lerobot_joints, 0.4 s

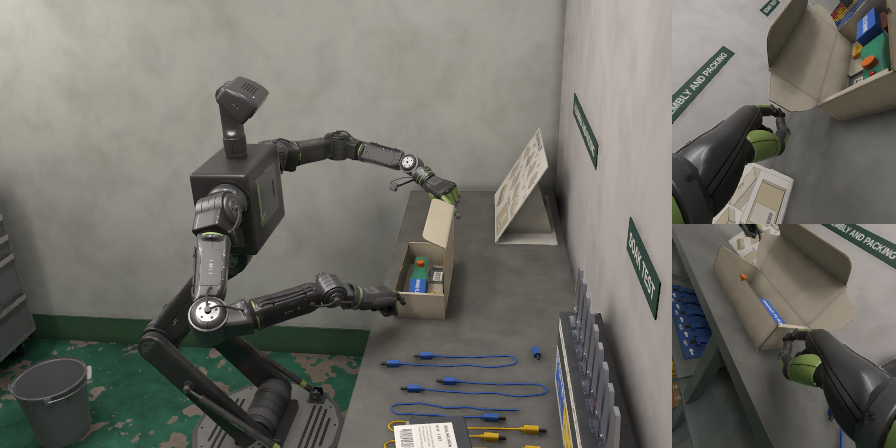R joints 16 60 -27 114 73 -38 -13, 469 -218 37, 24 25 -94, 70 62 35, 0, tips 33 78 94, 29 110 121, 5 40 64, -10 38 58, -22 37 55. L joints 70 64 -78 89 116 -24 -58, 602 278 118, 50 -14 -85, -50 76 -42, 0, tips 33 -78 95, 29 -110 121, 5 -40 64, -10 -37 59, -22 -37 55. Torso joints 369. Base. Camera 752 -1745 992, -23 89 -40, 97 22 -7
{"right_j1.pos": 16.3, "right_j2.pos": 60.4, "right_j3.pos": -27.3, "right_j4.pos": 113.6, "right_j5.pos": 73.0, "right_j6.pos": -37.5, "right_j7.pos": -13.0, "right_grip.pos": 0, "right_thumb_x.pos": 32.9, "right_thumb_y.pos": 77.8, "right_thumb_z.pos": 94.2, "right_index_x.pos": 28.5, "right_index_y.pos": 109.6, "right_index_z.pos": 121.3, "right_middle_x.pos": 5.1, "right_middle_y.pos": 40.3, "right_middle_z.pos": 63.6, "right_ring_x.pos": -9.5, "right_ring_y.pos": 38.0, "right_ring_z.pos": 58.2, "right_little_x.pos": -22.0, "right_little_y.pos": 37.4, "right_little_z.pos": 54.5, "left_j1.pos": 70.2, "left_j2.pos": 64.3, "left_j3.pos": -77.7, "left_j4.pos": 89.2, "left_j5.pos": 115.8, "left_j6.pos": -24.1, "left_j7.pos": -58.1, "left_grip.pos": 0, "left_thumb_x.pos": 33.0, "left_thumb_y.pos": -78.2, "left_thumb_z.pos": 94.6, "left_index_x.pos": 28.8, "left_index_y.pos": -109.7, "left_index_z.pos": 121.3, "left_middle_x.pos": 5.2, "left_middle_y.pos": -40.0, "left_middle_z.pos": 64.0, "left_ring_x.pos": -9.6, "left_ring_y.pos": -37.2, "left_ring_z.pos": 58.7, "left_little_x.pos": -22.1, "left_little_y.pos": -37.1, "left_little_z.pos": 54.5, "t1.pos": 369.0, "forward.pos": 0.0, "left.pos": 0.0, "turn_left.pos": 0.0}

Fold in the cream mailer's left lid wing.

{"right_j1.pos": 16.4, "right_j2.pos": 60.5, "right_j3.pos": -27.3, "right_j4.pos": 113.5, "right_j5.pos": 73.2, "right_j6.pos": -37.5, "right_j7.pos": -13.2, "right_grip.pos": 0, "right_thumb_x.pos": 32.9, "right_thumb_y.pos": 78.0, "right_thumb_z.pos": 94.8, "right_index_x.pos": 28.7, "right_index_y.pos": 110.2, "right_index_z.pos": 120.9, "right_middle_x.pos": 5.1, "right_middle_y.pos": 40.4, "right_middle_z.pos": 63.5, "right_ring_x.pos": -9.6, "right_ring_y.pos": 38.0, "right_ring_z.pos": 58.2, "right_little_x.pos": -21.5, "right_little_y.pos": 37.5, "right_little_z.pos": 54.8, "left_j1.pos": 76.1, "left_j2.pos": 69.0, "left_j3.pos": -86.8, "left_j4.pos": 101.2, "left_j5.pos": 99.8, "left_j6.pos": -17.6, "left_j7.pos": -38.3, "left_grip.pos": 0, "left_thumb_x.pos": 33.0, "left_thumb_y.pos": -78.5, "left_thumb_z.pos": 94.6, "left_index_x.pos": 28.8, "left_index_y.pos": -109.6, "left_index_z.pos": 121.1, "left_middle_x.pos": 5.2, "left_middle_y.pos": -39.7, "left_middle_z.pos": 64.2, "left_ring_x.pos": -9.6, "left_ring_y.pos": -37.3, "left_ring_z.pos": 58.6, "left_little_x.pos": -22.0, "left_little_y.pos": -37.1, "left_little_z.pos": 54.5, "t1.pos": 368.7, "forward.pos": 0.0, "left.pos": 0.0, "turn_left.pos": 0.0}
